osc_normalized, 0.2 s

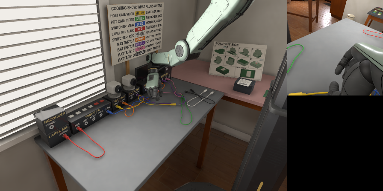R 461 -181 60, -36 -8 -93, -13 99 -3, 10, tips 22 36 129, 23 77 131, 8 53 89, -14 49 80. Base. Camera 24 727 635, 46 -75 -48, -85 -53 1

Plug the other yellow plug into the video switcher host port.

[-0.067, -0.081, -0.018, -0.011, 0.012, 0.338, 0.82, 0.000, 0.000, 0.000, 0.000, 0.000, 0.000, 0.000, 0.000, 0.000, 0.000, 0.000, 0.000, 0.000, 0.000, 0.000]
